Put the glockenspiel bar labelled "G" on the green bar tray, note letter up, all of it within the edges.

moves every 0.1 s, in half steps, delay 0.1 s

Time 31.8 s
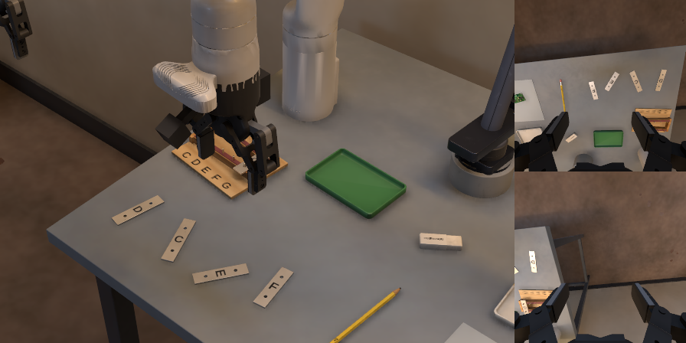C541 R396681534500600500432500573085e468570536 L485675450500600500432500573086e562579445

hold
L500502506
L502508516
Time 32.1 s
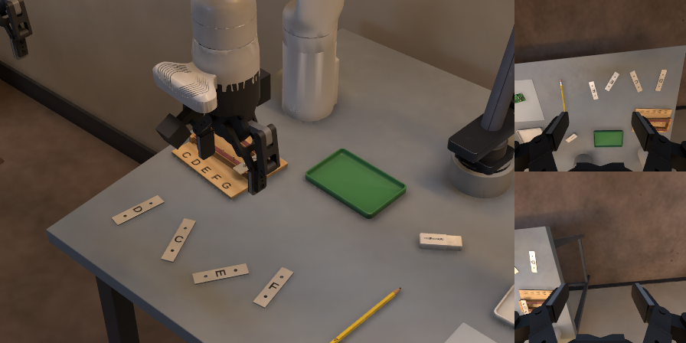C541 R396681534500600500432500573085e469570536 L485675451500600500431500573086e562579445

L504518536
L506526559
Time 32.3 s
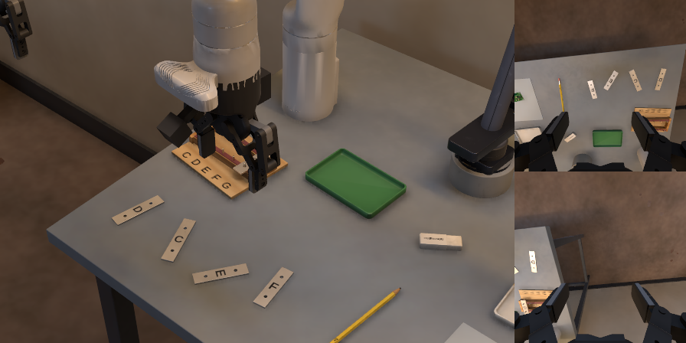C541 R396681534500600500432500573085e468570536 L486677454500600500431500573086e562579446

L509534577500502500500
L507542587500502500495
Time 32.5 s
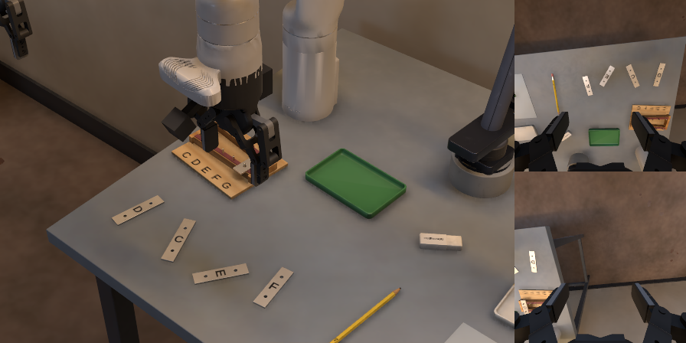C541 R396681534500600500432500573085e468570536 L487681463500600500432500573086e561580450

L509546593
L510548595500502500483
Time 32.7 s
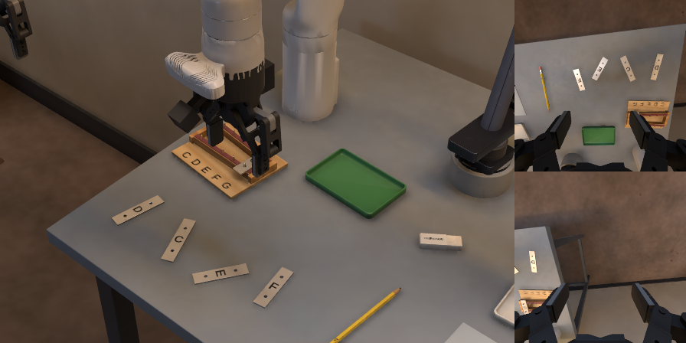C541 R396681534500600500432500573085e468570536 L487686473501600500432500573081e560582455

L508546594
L509548593499502502478
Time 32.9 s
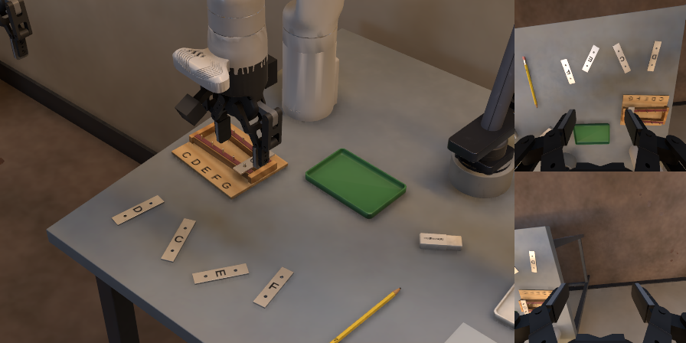C541 R396681534500600500432500573085e468570536 L488691483501600500433500574064e558585460

L509550593e491528559
L509554593500502500484e488532560
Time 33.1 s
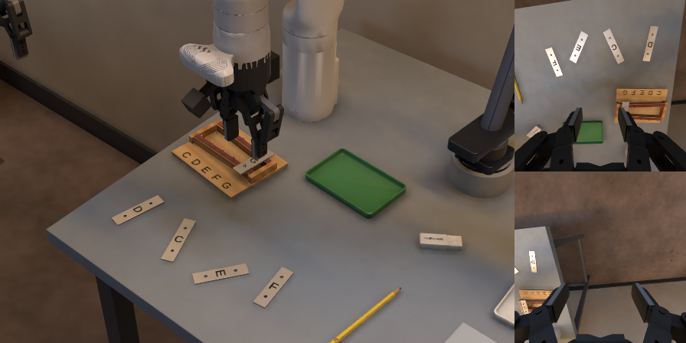C541 R396681534500600500432500573085e468570536 L489697494500600500433500574048e557588467

L508556586e486536555
L508558579
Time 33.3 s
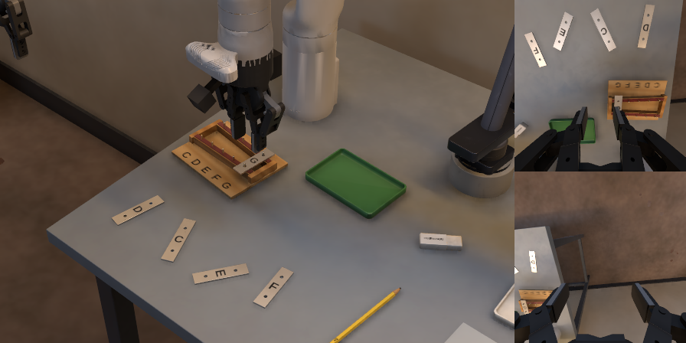C541 R396681534500600500432500573085e469570536 L490703504501600500433501575036e555592473

L505554565
L504548547
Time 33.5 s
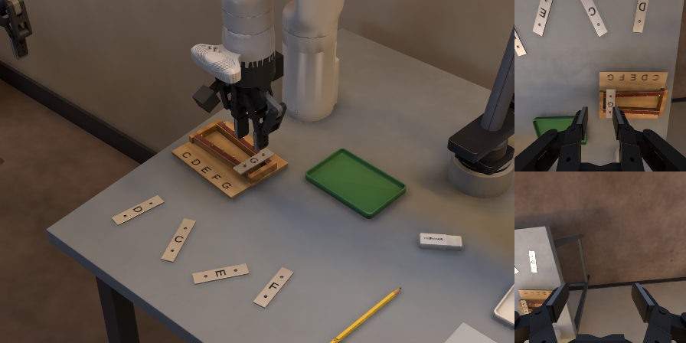C541 R396681534500600500432500573085e469570536 L491709511501600499434501575036e554596478

L501538529
L500526515
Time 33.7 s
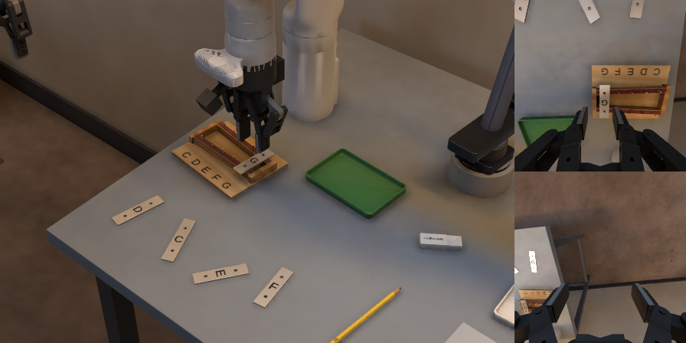C541 R396681534500600500432500573085e469570536 L491714515500600499433501575036e553599481

L502514505
L500504500
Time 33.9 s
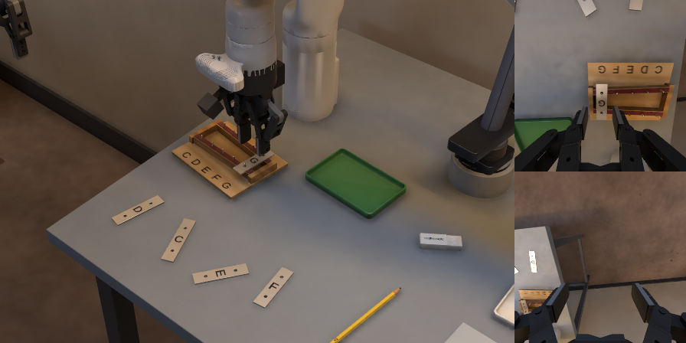C541 R396681534500600500432500573085e469570536 L491715515500600500433500575036e552600481

hold
hold
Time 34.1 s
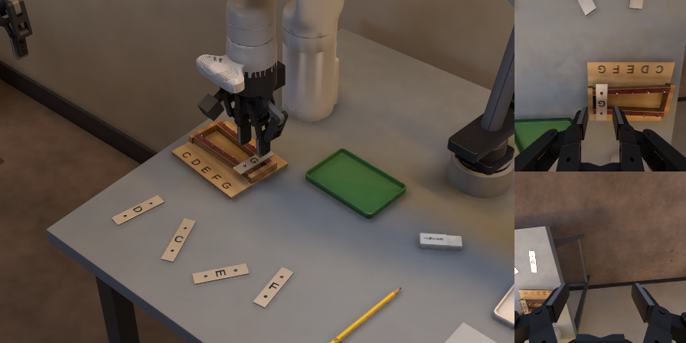C541 R396681534500600500432500573085e469570536 L491716515500600500434500575036e552600481

L500500500
hold
L499506502
L500514504
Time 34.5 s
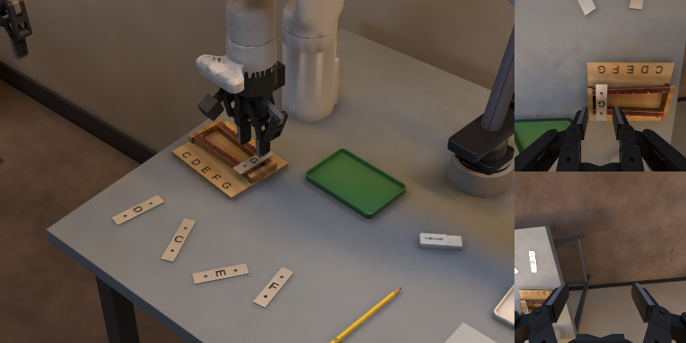C541 R396681534500600500432500573085e469570536 L491716515500600500433500575036e552600481

L500526504
L501534503
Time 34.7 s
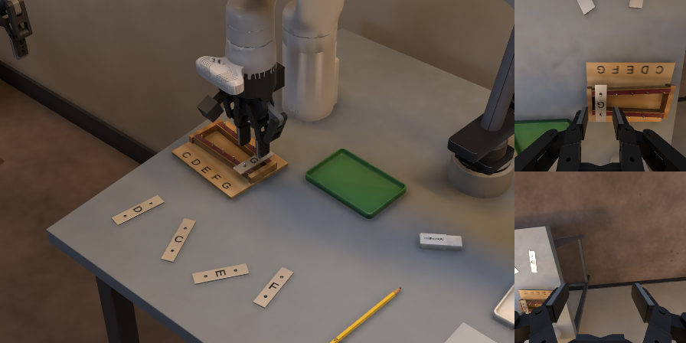C541 R396681534500600500432500573085e468570536 L491718516500600500433500575036e551602482

L500532500
L499520502
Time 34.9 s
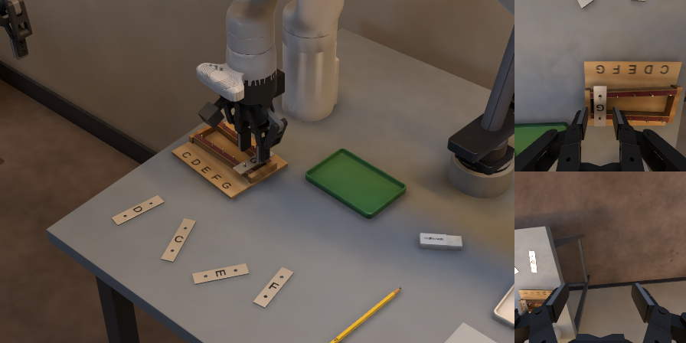C541 R396681534500600500432500573085e468570536 L491722516500600500433500575036e550604482

L499508502
L500504500
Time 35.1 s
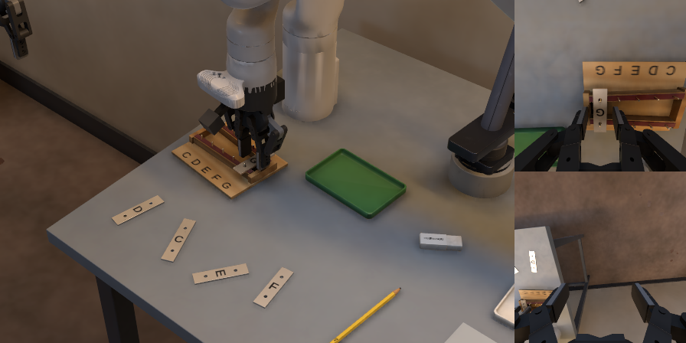C541 R396681534500600500432500573085e468570536 L491723516500600500433500575036e550604482

hold
L500500500500502500464
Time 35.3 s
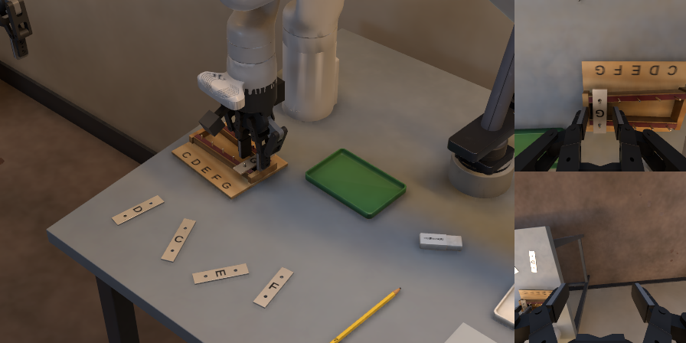C541 R396681534500600500432500573085e469570536 L491724516500600500433500575036e550604482

hold
L500500500
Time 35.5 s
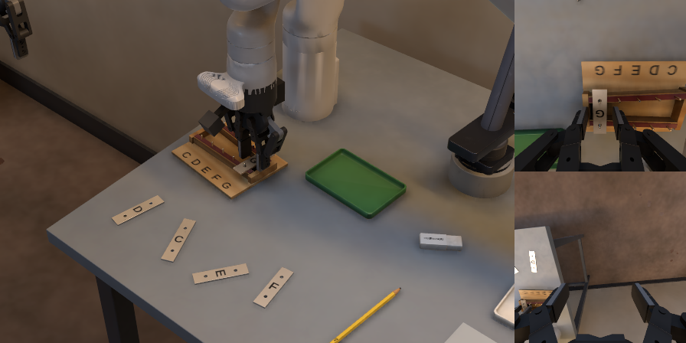C541 R396681534500600500432500573085e468570536 L491724516500600500434500575030e550604482

hold
hold
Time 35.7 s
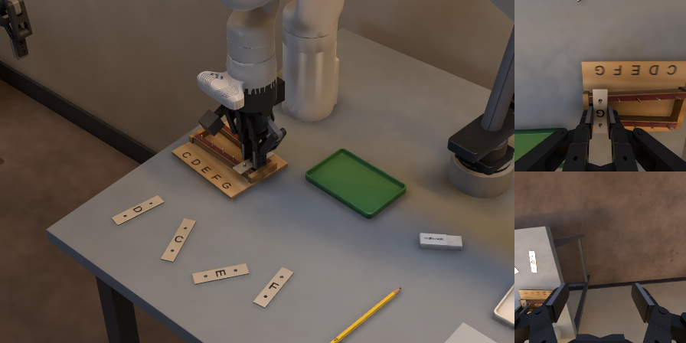C541 R396681534500600500432500573085e469570536 L491724516500600500434500575019e550604482

hold
L500490500
L500478500
